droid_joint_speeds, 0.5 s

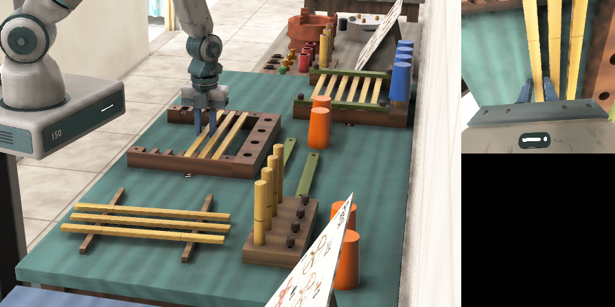R joints -28 40 13 123 -26 19 -40, 382 256 819, 0 0 -100, 98 21 0, 24. Torso joints 542. Base. Camera 1252 -1343 1542, -41 82 -40, 89 45 0

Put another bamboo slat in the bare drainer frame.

[0.20, -0.20, 0.08, 0.08, 0.12, 0.12, -0.03, 0.78, 0.000, 0.000, 0.000, 0.000]
